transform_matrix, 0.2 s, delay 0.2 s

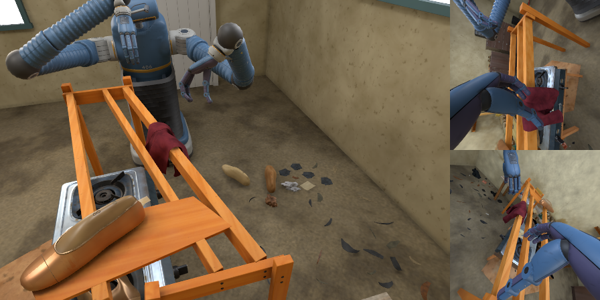R 632 -29 909, 0 0 -100, 100 0 0, 116, tips 15 -27 139, 23 111 142, 6 111 142, -11 111 137. L 955 180 831, 41 -20 -89, 47 88 2, 59, tips 15 -5 143, 23 -79 142, 6 -79 142, -11 -79 137. Camera 1880 34 1290, -78 20 -60, 26 97 -2
right matrix: 0.000 1.000 -0.003 0.632 1.000 0.000 -0.002 -0.029 -0.002 -0.003 -1.000 0.909; gripper: 0.116; thumb: 0.015 -0.027 0.139; index: 0.023 0.111 0.142; middle: 0.006 0.111 0.142; ring: -0.011 0.111 0.137
left matrix: -0.779 0.474 0.411 0.955 0.431 0.880 -0.199 0.180 -0.456 0.022 -0.890 0.831; gripper: 0.059; thumb: 0.015 -0.005 0.143; index: 0.023 -0.079 0.142; middle: 0.006 -0.079 0.142; ring: -0.011 -0.079 0.137

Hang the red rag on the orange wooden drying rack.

right matrix: 0.000 1.000 -0.002 0.632 1.000 0.000 -0.002 -0.029 -0.002 -0.002 -1.000 0.909
left matrix: -0.780 0.474 0.408 0.932 0.431 0.880 -0.198 0.226 -0.453 0.022 -0.891 0.872; gripper: 0.060; thumb: 0.015 -0.004 0.144; ring: -0.011 -0.080 0.137
